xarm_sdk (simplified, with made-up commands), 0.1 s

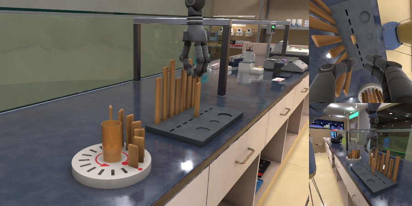R 621 -178 232, -4 3 -100, -89 45 5, 22, tips 0 -23 176, 15 22 178, -15 21 178. Base. Camera 222 863 423, 46 -84 -28, -87 -49 2
arm.set_servo_cartesian([620.8, -177.9, 232.2, 177.1, 0.7, -116.7])
arm.set_gripper_position(121)
arm.move_thumb(0.0, -22.6, 176.3)
arm.move_index(15.2, 21.6, 177.8)
arm.move_middle(-15.2, 21.5, 178.2)
base.move(0.0, 0.0, 0.0)

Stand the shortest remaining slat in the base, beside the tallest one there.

arm.set_servo_cartesian([619.0, -207.8, 229.8, 177.5, 0.7, -107.7])
arm.set_gripper_position(119)
arm.move_thumb(0.0, -22.7, 176.2)
arm.move_index(15.2, 21.0, 177.7)
arm.move_middle(-15.2, 21.6, 178.2)
base.move(0.0, -0.1, 0.0)
